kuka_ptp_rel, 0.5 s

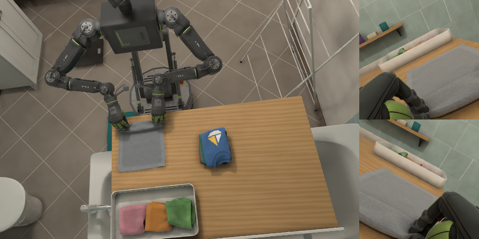R joints 67 47 -84 123 13 -64 90, 511 -97 879, 35 24 -90, 93 3 37, 1, tips 16 36 125, 22 51 126, 4 53 127, -13 48 122, -28 49 110. L joints 58 37 -76 123 9 -78 88, 500 57 879, 36 -22 -91, -93 -4 -36, 0, tips 18 -38 126, 22 -53 126, 8 -52 126, -13 -47 121, -28 -49 109. Torso joints 360. Base. Camera 1077 297 2248, -38 -7 -92, 8 99 -11

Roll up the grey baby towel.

R: PTP_REL {A1 0.20, A2 0.16, A3 0.09, A4 0.38, A5 0.91, A6 -0.30, A7 -0.19}
R: GRIP(0.0)
L: PTP_REL {A1 0.29, A2 0.08, A3 0.27, A4 0.41, A5 1.11, A6 -0.36, A7 -0.38}
